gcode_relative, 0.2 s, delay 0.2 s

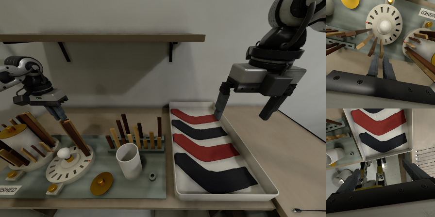R 353 -197 375, 0 0 -100, 0 -100 0, 110. L 479 449 251, 0 0 -100, -1 100 0, 13. Base. Camera 128 2 551, 82 2 -58, 2 -100 0

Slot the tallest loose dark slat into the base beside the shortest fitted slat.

T2 G91 G1 X5.9 Y-20.7 Z4.7 A0.0 B0.0 C-6.4 S21.8
